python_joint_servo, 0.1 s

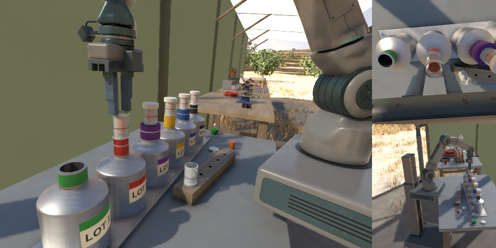R joints -43 28 5 95 -3 58 30, 421 382 248, 0 0 -100, 33 -94 0, 31. Torso joints 518. Base. Camera 49 613 338, 61 -75 -27, -76 -64 6
arm.servo_j([-0.748, 0.484, 0.090, 1.652, -0.054, 1.009, 0.516])
arm.gripper.move(0.031)
torso.move(0.518)
base.move(0.000, 0.000, 0.000)

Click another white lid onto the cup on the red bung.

arm.servo_j([-0.741, 0.477, 0.089, 1.648, -0.053, 1.020, 0.507])
